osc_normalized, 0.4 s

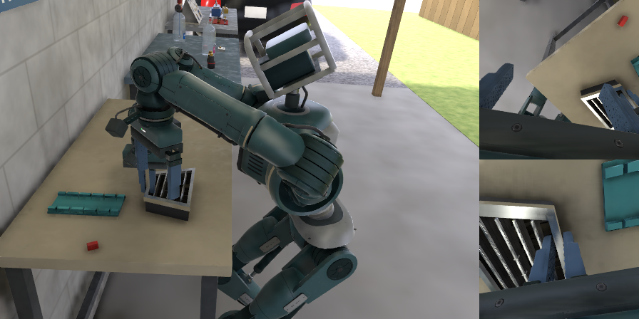R 419 40 51, -1 -1 -100, 98 -18 -1, 12. L 395 300 241, 0 0 -100, 47 -88 0, 110. Base. Camera 400 969 656, -21 -85 -48, -98 20 7

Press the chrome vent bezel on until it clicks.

[-0.038, -0.006, 0.110, 0.000, 0.000, 0.000, 0.77, 0.000, 0.000, 0.000, 0.000, 0.000, 0.000, -1.00, 0.000, 0.000, 0.000]
